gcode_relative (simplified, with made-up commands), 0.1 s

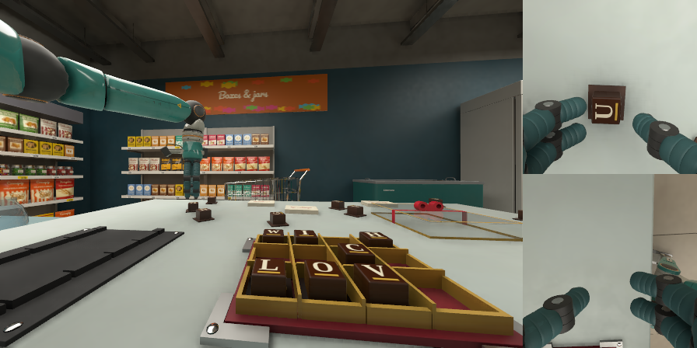R 378 -258 134, 1 0 -100, -97 -25 -1, 32, tips 0 -25 145, 12 24 146, -12 24 146. L 593 404 57, 0 1 -100, 77 64 0, 36, tips 0 27 145, 12 -26 147, -12 -26 147. Base. Head 20 0. Camera 177 31 110, 94 35 0, 35 -94 0

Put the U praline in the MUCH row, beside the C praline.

T1 G91 G1 X0.0 Y0.0 Z0.0 A0.0 B0.0 C0.0 S31.7
T2 G91 G1 X-0.3 Y-2.1 Z-6.6 A0.0 B0.0 C0.2 S35.8
